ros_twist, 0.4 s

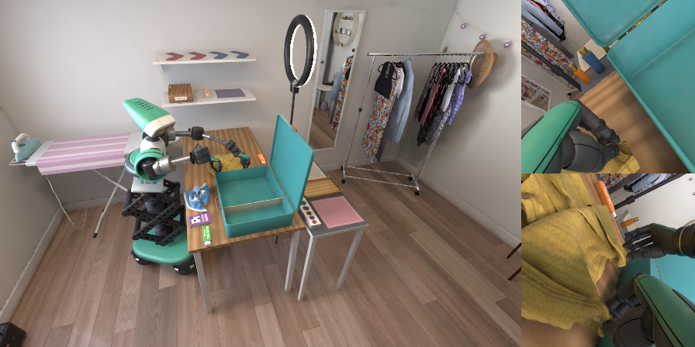R 457 0 845, 10 -43 -90, 99 9 7, 0, tips 10 44 121, 20 53 125, 2 53 128, -13 47 121, -27 49 109. L 672 -2 851, 0 -1 -100, -100 0 0, 0, tips 17 -41 125, 24 -54 127, 8 -51 126, -13 -47 121, -28 -49 109. Base. Camera 339 -1525 1895, 23 78 -58, 96 -27 2

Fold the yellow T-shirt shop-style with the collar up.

right_twist: {linear: {x: 0.050, y: -0.015, z: -0.054}, angular: {x: -0.03, y: 0.00, z: 0.00}}
right_gripper: {position: 0.000}
right_thumb: {thumb_x: 0.000, thumb_y: 0.000, thumb_z: 0.000}
right_index: {index_x: 0.000, index_y: 0.000, index_z: 0.000}
right_middle: {middle_x: 0.000, middle_y: 0.000, middle_z: 0.000}
right_ring: {ring_x: 0.000, ring_y: 0.000, ring_z: 0.000}
right_little: {little_x: 0.000, little_y: 0.000, little_z: 0.000}
left_twist: {linear: {x: 0.001, y: -0.039, z: -0.060}, angular: {x: -0.04, y: 0.00, z: 0.00}}
left_gripper: {position: 0.000}
left_thumb: {thumb_x: 0.000, thumb_y: 0.000, thumb_z: 0.000}
left_index: {index_x: 0.000, index_y: 0.000, index_z: 0.000}
left_middle: {middle_x: 0.000, middle_y: 0.000, middle_z: 0.000}
left_ring: {ring_x: 0.000, ring_y: 0.000, ring_z: 0.000}
left_little: {little_x: 0.000, little_y: 0.000, little_z: 0.000}
cmd_vel: {linear: {x: 0.000, y: 0.000}, angular: {z: 0.000}}
